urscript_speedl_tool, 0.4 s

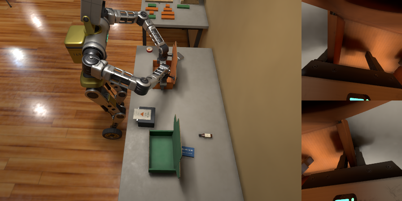R 105 1101 828, 0 100 0, -2 0 -100, 22. L 109 1103 1017, 1 100 -2, -2 -2 -100, 89. Base. Camera 1117, 1 84 54, 100 -1 0

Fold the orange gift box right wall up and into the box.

speedl(in_tool([-0.001, -0.009, -0.168, 0.00, 0.00, 0.00]), a=5) # right
rq_move(204) # right
speedl(in_tool([0.000, 0.000, 0.000, 0.00, 0.00, 0.00]), a=5) # left
rq_move(48) # left
set_base([0.000, 0.000, 0.000])
